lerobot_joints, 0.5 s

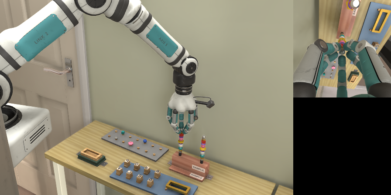R joints 46 49 85 0 46 -168, 485 -440 174, 0 0 -100, -52 85 0, 19, tips 0 -17 146, 17 -5 147, 10 14 147, -11 14 147, -17 -6 146. Torso joints 814. Base. Camera -585 -613 832, 86 25 -44, 28 -96 0
{"j1.pos": 46.0, "j2.pos": 49.3, "j3.pos": 85.0, "j4.pos": -0.1, "j5.pos": 45.5, "j6.pos": -167.6, "grip.pos": 12, "thumb_x.pos": 0.0, "thumb_y.pos": -17.1, "thumb_z.pos": 146.4, "index_x.pos": 16.6, "index_y.pos": -5.5, "index_z.pos": 147.0, "middle_x.pos": 10.4, "middle_y.pos": 14.1, "middle_z.pos": 146.6, "ring_x.pos": -10.5, "ring_y.pos": 13.9, "ring_z.pos": 146.7, "little_x.pos": -16.6, "little_y.pos": -5.6, "little_z.pos": 146.2, "t1.pos": 813.5, "forward.pos": 0.0, "left.pos": 0.0, "turn_left.pos": 0.0}

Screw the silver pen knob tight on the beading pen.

{"j1.pos": 46.1, "j2.pos": 49.2, "j3.pos": 85.2, "j4.pos": -0.1, "j5.pos": 45.1, "j6.pos": -154.3, "grip.pos": 3, "thumb_x.pos": 0.0, "thumb_y.pos": -9.3, "thumb_z.pos": 146.5, "index_x.pos": 8.3, "index_y.pos": -2.5, "index_z.pos": 146.5, "middle_x.pos": 5.7, "middle_y.pos": 8.1, "middle_z.pos": 146.8, "ring_x.pos": -7.4, "ring_y.pos": 9.8, "ring_z.pos": 146.7, "little_x.pos": -10.7, "little_y.pos": -3.0, "little_z.pos": 146.4, "t1.pos": 813.5, "forward.pos": -0.2, "left.pos": 0.2, "turn_left.pos": 0.0}
